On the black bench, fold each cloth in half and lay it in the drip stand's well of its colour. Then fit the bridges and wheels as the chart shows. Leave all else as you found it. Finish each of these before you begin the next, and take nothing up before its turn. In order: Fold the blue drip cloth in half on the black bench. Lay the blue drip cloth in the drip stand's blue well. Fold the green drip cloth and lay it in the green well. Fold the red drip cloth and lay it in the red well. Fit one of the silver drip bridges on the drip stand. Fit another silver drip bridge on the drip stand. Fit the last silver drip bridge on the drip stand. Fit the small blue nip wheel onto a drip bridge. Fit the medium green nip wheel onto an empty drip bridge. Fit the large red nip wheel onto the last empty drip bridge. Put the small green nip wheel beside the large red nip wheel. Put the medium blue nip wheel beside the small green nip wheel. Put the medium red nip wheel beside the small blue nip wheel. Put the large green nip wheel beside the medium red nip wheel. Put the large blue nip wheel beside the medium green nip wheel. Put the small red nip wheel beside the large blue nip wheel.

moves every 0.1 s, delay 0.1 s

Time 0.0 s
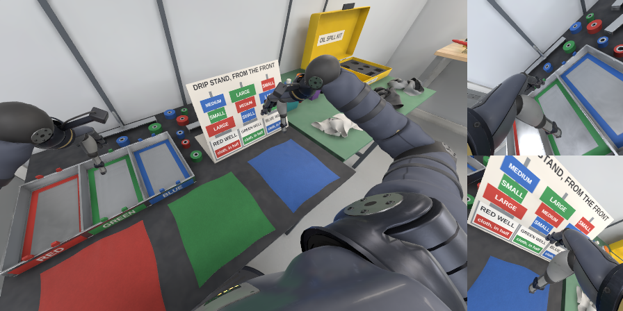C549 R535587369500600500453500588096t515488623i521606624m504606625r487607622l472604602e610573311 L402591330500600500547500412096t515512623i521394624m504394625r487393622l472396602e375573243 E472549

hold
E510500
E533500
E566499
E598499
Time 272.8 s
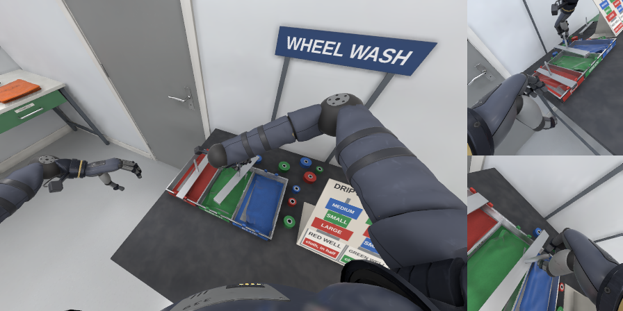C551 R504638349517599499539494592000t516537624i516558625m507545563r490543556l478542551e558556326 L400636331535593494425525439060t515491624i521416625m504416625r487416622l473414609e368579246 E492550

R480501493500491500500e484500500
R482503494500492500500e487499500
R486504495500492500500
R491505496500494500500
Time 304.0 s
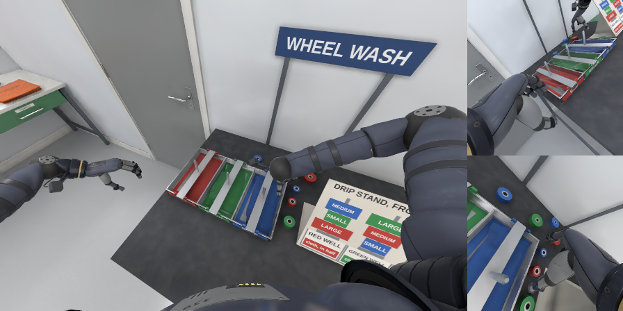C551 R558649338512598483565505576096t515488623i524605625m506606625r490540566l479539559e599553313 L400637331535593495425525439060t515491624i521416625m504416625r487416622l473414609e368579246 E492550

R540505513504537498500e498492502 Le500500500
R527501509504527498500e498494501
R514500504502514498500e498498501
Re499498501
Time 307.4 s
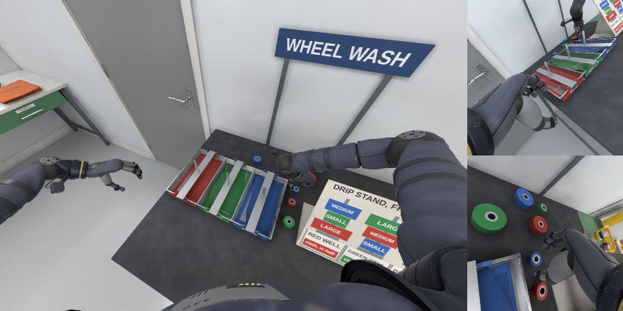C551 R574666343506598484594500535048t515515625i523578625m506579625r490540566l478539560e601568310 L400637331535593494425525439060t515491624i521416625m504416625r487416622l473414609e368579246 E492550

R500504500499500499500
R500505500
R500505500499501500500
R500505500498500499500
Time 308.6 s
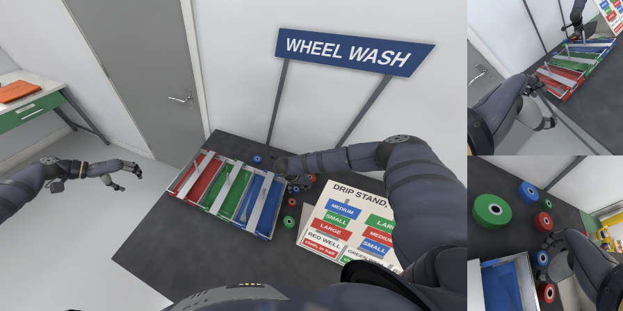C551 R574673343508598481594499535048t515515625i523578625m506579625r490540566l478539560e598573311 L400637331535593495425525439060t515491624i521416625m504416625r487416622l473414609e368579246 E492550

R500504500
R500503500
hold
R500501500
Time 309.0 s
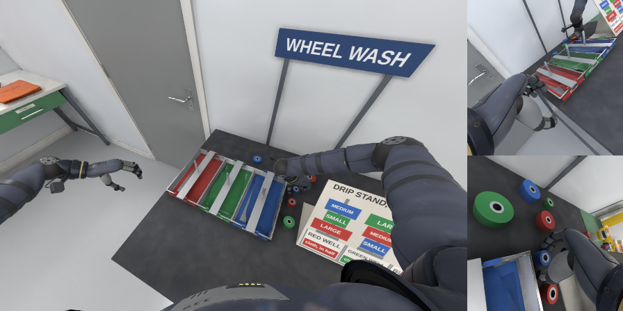C551 R574674343508598481594499535048t515515625i523578625m506579625r490540566l478539560e597574311 L400637331535593495425525439060t515491624i521416625m504416625r487416622l473414609e368579246 E492550

hold
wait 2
Rt500505500i500495500m500495500
hold
Rt500505500i500495500m500495500
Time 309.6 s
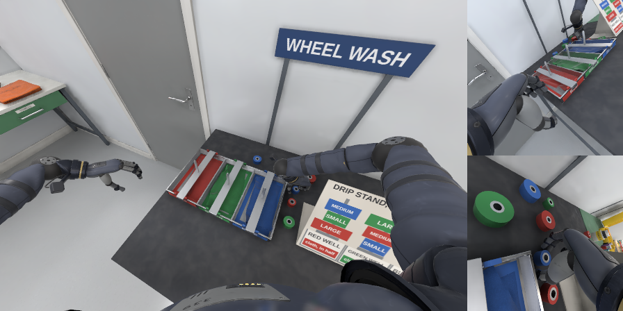C551 R574675343508598481594499535044t515517625i523576625m506576625r490540566l478539560e597574311 L400637331535593495425525439060t515491624i521416625m504416625r487416622l473414609e368579246 E492550

Rt500505500i500495500m500495500
Rt500504500i500495500m500495500
Rt500504500i500495500m500495500
Rt500505500i500495500m500495500
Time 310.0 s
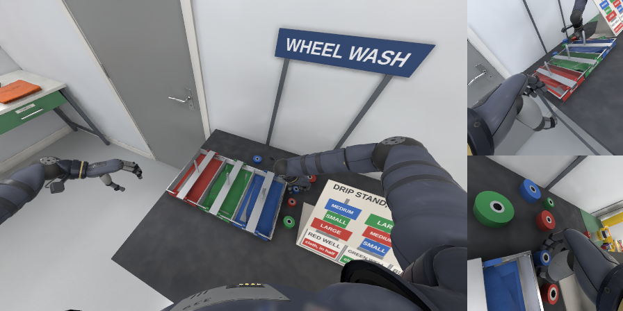C551 R574675343508598481594499535033t515522625i523570625m506570625r490540566l478539560e597574311 L400637331535593494425525439060t515491624i521416625m504416625r487416622l473414609e368579246 E492550

Rt500505500i500495500m500495500
Rt500500499i500500499m500495500
Rt500504499i500498499m500499499
Rt501510498i499496499m500498499r500500498l501500498
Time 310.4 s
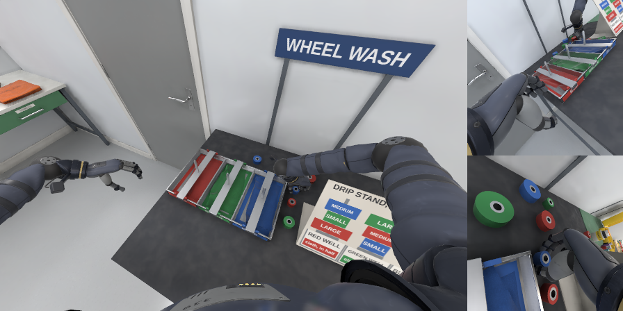C551 R574674343508598481594499535029t515523625i524568625m506566626r490540566l478539560e597574311 L400637331535593495425525439060t515491624i521416625m504416625r487416622l473414609e368579246 E492550

Rt501514497i499494499m500497498r500500497
Rt500511498i499495499l501500497
Rr500500497
Ri500494499r500500497l500500497
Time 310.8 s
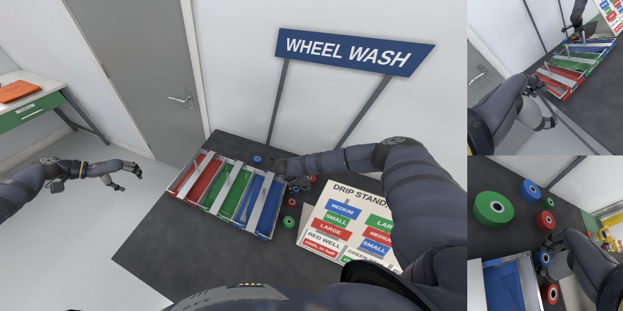C551 R574675343508598481594499535027t515525624i523568625m506567625r490540564l479539557e597574311 L400637331535593495425525439060t515491624i521416625m504416625r487416622l473414609e368579246 E492550

Rt501510498
Rm500495499r500500497l500500498
Rr500500497l500501498
Rt501511498l500501498
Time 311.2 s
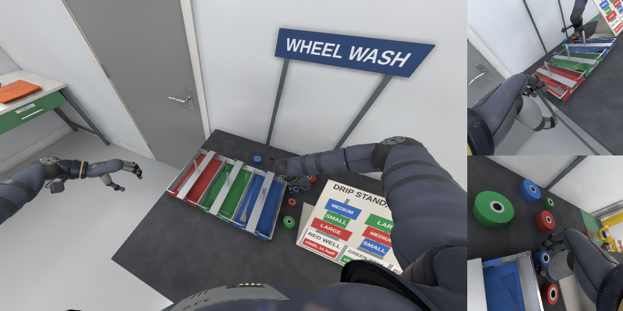C551 R574675343508598481594499535027t515525624i524567625m506567625r490540560l479540554e597574311 L400637331535593495425525439060t515491624i521416625m504416625r487416622l473414609e368579246 E492550

Rm500495498r500501497l500501498
Rl500501498
Ri499494498
Rt501512497r500501499
R500496500t502512497l500501499
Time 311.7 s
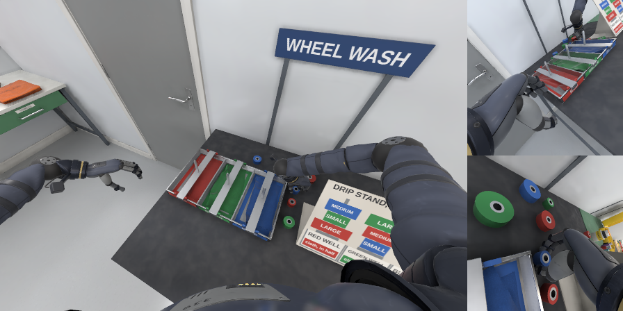C551 R574675343508598481594499535027t515525625i524567625m507567625r490541557l478541552e597574311 L400637331535593495425525439060t515491624i521416625m504416625r487416622l473414609e368579246 E492550

R500490500t502513497i499494499r499501499
R500482500i498493499r499501499
R500476500m499494498r499502499e507484500
R500474499
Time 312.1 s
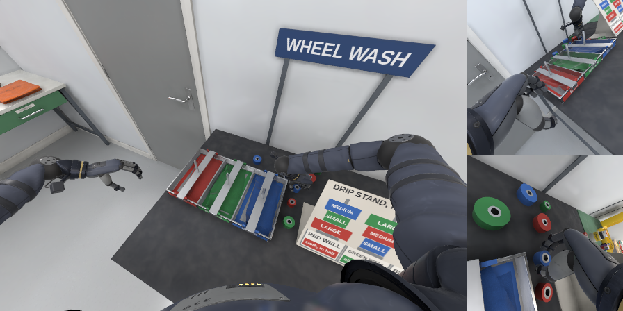C551 R574669343508598481594499535027t516525624i524568626m507567625r490542556l478542551e599572311 L400637331535593494425525439060t515491624i521416625m504416625r487416622l473414609e368579246 E492550

R499475500499499500500i499492498r500501500
R495477501499498500500
R487479502500496500500
R480481503500495500500
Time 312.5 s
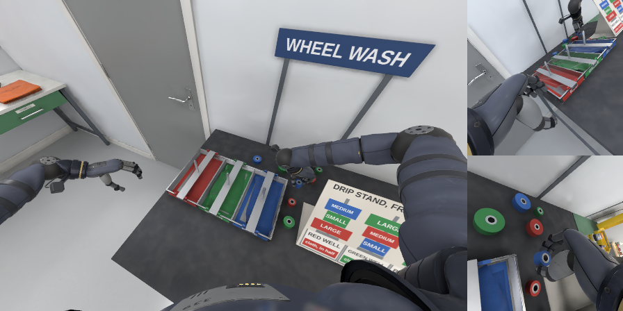C551 R571657343508598481592500538027t516525624i524567626m506566625r490543556l478542551e602564311 L400637331535593494425525439060t515491624i521416625m504416625r487416622l473414609e368579246 E492550

R475483504500495500500
R473485504499495500500e484494511
R474486504499495500500e484492511
R474486504500495500500
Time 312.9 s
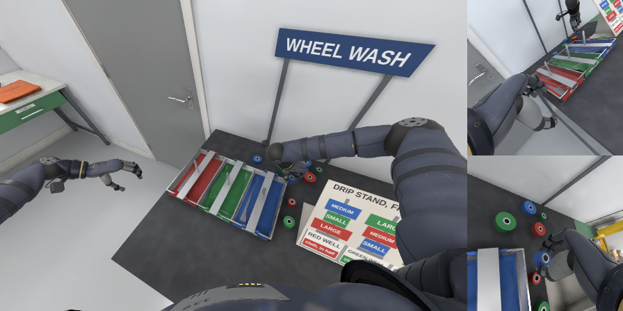C551 R560650345510598481589500545027t516525624i524567626m506566625r490543556l478542551e596561315 L400637331535593494425525439060t515491624i521416625m504416625r487416622l473414609e368579246 E492550

R475487503500494500500t500513497
R475488503500493500500
R475489503500493500500
R474489503500493501500
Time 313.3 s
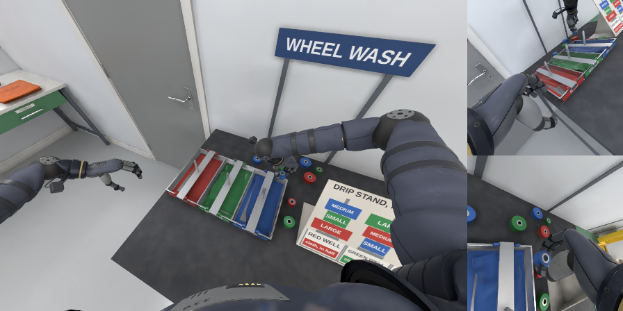C551 R549645347512598482584500554027t515525624i524567626m506566625r490543556l478542551e589560318 L400637331535593495425525439060t515491624i521416625m504416625r487416622l473414609e368579246 E492550

R474489503500493501500
R474490503500493500500e481494508
R473490503500493500500e479495508
R473491502500493500500e480496507
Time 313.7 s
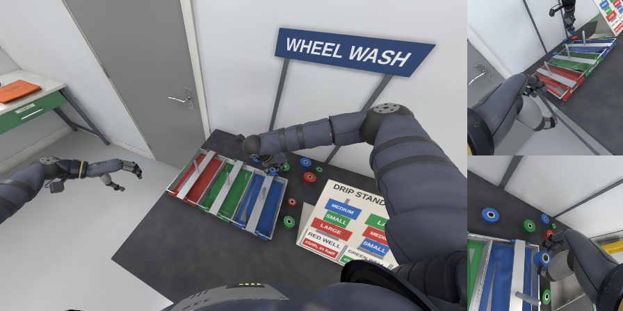C551 R538640348513598484578500562027t515525624i524567626m506566625r490543556l478542551e581558322 L400637331535593495425525439060t515491624i521416625m504416625r487416622l473414609e368579246 E492550

R473493501500493500500e481498506
R473494502500494500500e479498506
R474495502500494500500
R473496500500493500500
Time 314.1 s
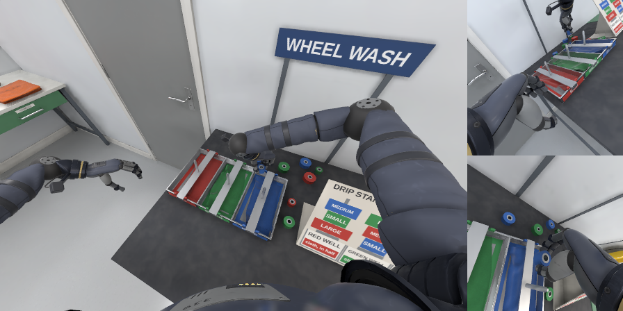C551 R526637349515598485572500570027t515525624i524567626m506566625r490543556l478542551e572557324 L400637331535593494425525439060t515491624i521416625m504416625r487416622l473414609e368579246 E492550

R472497499500492501500
R472498498500492501500
R472498497500493500500
R471498496500493500500e477499502
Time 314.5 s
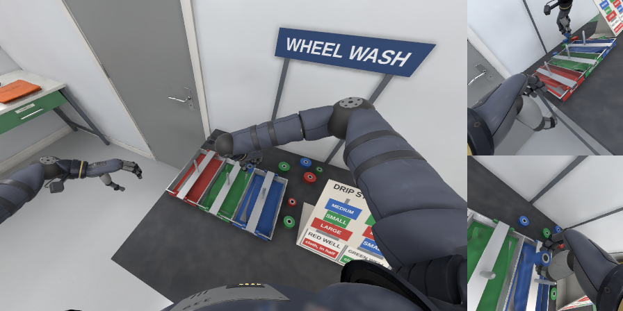C551 R515636348516598486564501577027t515525624i524567626m506566625r490543556l478542551e566558325 L400637331535593494425525439060t515491624i521416625m504416625r487416622l473414609e368579246 E492550

R471498496500493500500e475496502
R472498496501493500500e476499501
R473498497500493500500e480502500
R476499499500493501500t499513497m501495498e483502499
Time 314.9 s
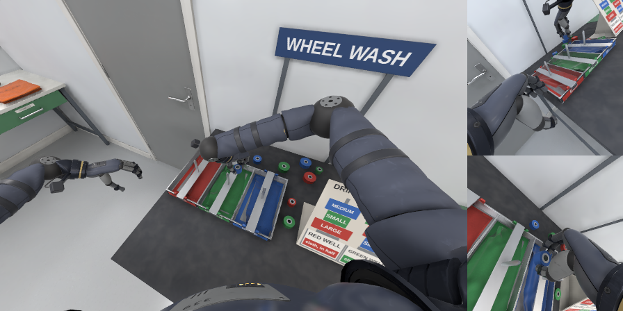C551 R501635347518598488554500584027t515525624i524567626m506566625r490543556l478542551e553557326 L400637331535593495425525439060t515491624i521416625m504416625r487416622l473414609e368579246 E492550

R480503500501495501500e483503499
R485504500501497500500
R490506500
R494505501
